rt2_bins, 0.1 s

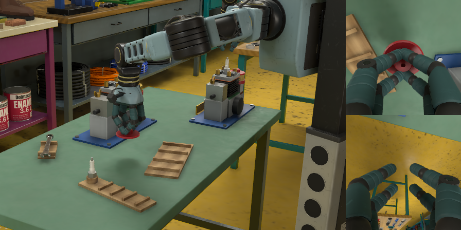R 547 -246 220, 16 -25 -95, 84 54 0, 19, tips 19 -18 131, 19 17 131, -19 17 131, -19 -17 131. L 321 451 95, 1 0 -100, 97 25 0, 0, tips 20 1 129, 19 -5 130, -19 -3 129, -19 3 130. Base. Camera -837 1414 648, 67 -67 -32, -69 -72 3

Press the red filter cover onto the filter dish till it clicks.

0 128 128 128 128 128 128 213 128 128 128 128 128 128 128 128 128 128 128 128 139 119 144 128 128 128 255 128 128 128 128 128 128 128 128 128 128 128 128 128 128 128
